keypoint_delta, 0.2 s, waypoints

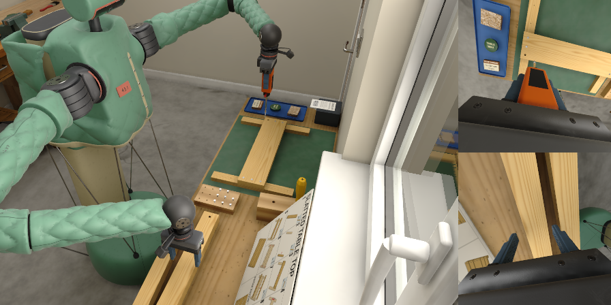R -131 928 626, 0 100 0, -95 0 32, 69. L 162 757 1371, 1 100 -1, -32 0 -95, 42. Base. Camera 1009, 0 64 77, 100 0 0

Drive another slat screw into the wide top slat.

R500500500 L516505530504500509498499491
